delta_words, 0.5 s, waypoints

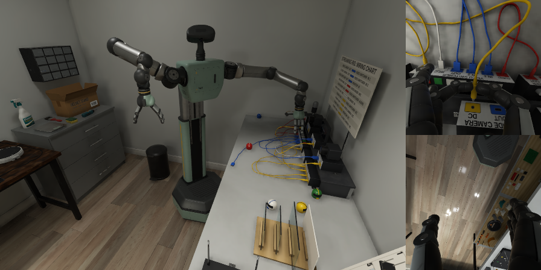R -306 417 985, 0 100 0, 99 0 11, 126, tips 0 -75 145, 23 74 147, 0 74 147, -23 74 147. L 707 654 1330, 9 99 -5, 30 2 95, 2, tips 0 13 127, 23 -78 145, 0 -7 130, -23 -78 145. Base. Camera 764, -1 46 89, 100 2 0

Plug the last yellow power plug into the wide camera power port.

R left 1 away 1 tipaway 0i500500500m500500500r500500500 L right 25 down 19 near 9 tipright 1 close 2t500482486i500500500m500530472r500500500 B500500500
